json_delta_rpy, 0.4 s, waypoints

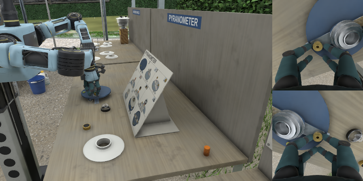R 374 -25 52, 0 0 -100, 46 -89 0, 19, tips 18 -17 131, 19 18 131, -19 5 126, -19 -6 126. L 375 120 52, 0 0 -100, -47 -88 0, 29, tips 19 23 131, 19 -23 131, -19 -22 131, -19 22 131. Base. Camera 436 -1040 498, 16 90 -41, 98 -19 -3

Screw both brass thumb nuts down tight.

{"right": {"position": {"x": 2.4, "y": -3.1, "z": -0.5}, "rotation": {"roll": 1.9, "pitch": -2.6, "yaw": 12.1}, "grip": 0.06, "thumb": {"thumb_x": 0.1, "thumb_y": -1.1, "thumb_z": 0.1}, "index": {"index_x": 0.0, "index_y": 1.1, "index_z": 0.1}, "middle": {"middle_x": 0.0, "middle_y": 1.1, "middle_z": 0.1}, "ring": {"ring_x": 0.0, "ring_y": -1.0, "ring_z": 0.1}}, "left": {"position": {"x": -0.1, "y": 0.1, "z": 0.0}, "thumb": {"thumb_x": 0.0, "thumb_y": 0.1, "thumb_z": 0.0}, "index": {"index_x": 0.0, "index_y": -0.1, "index_z": 0.0}, "middle": {"middle_x": 0.0, "middle_y": -0.4, "middle_z": 0.1}, "ring": {"ring_x": 0.0, "ring_y": 0.1, "ring_z": -0.5}}, "base": {"forward": 0.0, "left": -0.1, "turn_left": 0.0}}
